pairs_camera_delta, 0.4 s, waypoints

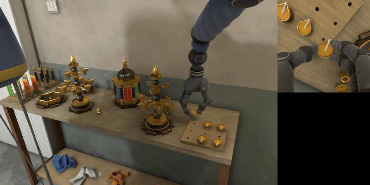R 260 86 1062, 6 90 44, -99 10 -7, 24, tips 0 -23 176, 15 23 177, -15 24 177. Camera 643, -6 -90 -44

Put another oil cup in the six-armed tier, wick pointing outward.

position x=-15 y=-25 z=-2 rotation rx=-2.0 ry=-26.6 rz=-12.8 grip=-14 thumb thumb_x=+0 thumb_y=+17 thumb_z=-6 index index_x=+0 index_y=-14 index_z=-4 middle middle_x=+0 middle_y=-15 middle_z=-5
